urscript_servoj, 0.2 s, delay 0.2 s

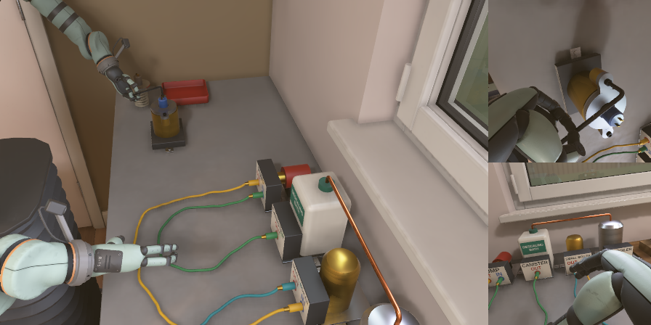R joints -14 40 1 140 48 -57 89, 383 -240 195, 36 70 -62, 89 -45 2, 81, tips 13 -10 103, 18 89 104, 3 90 105. L joints 0 99 -42 109 -10 29 -129, 368 380 144, 58 -81 -6, 0 -8 100, 0, tips 15 -32 90, 16 -43 92, 6 -38 52. Torso joints 263. Base. Camera 449 -720 751, 16 76 -63, 98 -20 1
servoj([-0.2468, 0.7065, 0.0246, 2.4380, 0.8423, -0.9951, 1.5530]) # right
rq_move(0) # right
set_thumb([0.013, -0.010, 0.103]) # right
set_index([0.018, 0.089, 0.104]) # right
set_middle([0.003, 0.090, 0.105]) # right
servoj([0.0015, 1.7352, -0.7249, 1.8984, -0.1739, 0.5028, -2.2451]) # left
rq_move(255) # left
set_thumb([0.015, -0.032, 0.090]) # left
set_index([0.016, -0.043, 0.092]) # left
set_middle([0.006, -0.038, 0.052]) # left
set_torso([0.263])
set_base([0.000, 0.000, 0.0000])

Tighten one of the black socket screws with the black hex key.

servoj([-0.2451, 0.7059, 0.0235, 2.4382, 0.8415, -0.9975, 1.5545]) # right
servoj([0.1655, 1.6664, -0.8098, 1.6512, -0.5453, 0.9543, -2.3318]) # left
rq_move(254) # left
set_thumb([0.017, -0.048, 0.079]) # left
set_index([0.019, -0.028, 0.080]) # left
set_middle([0.006, -0.038, 0.053]) # left
set_base([0.000, 0.000, 0.0001])
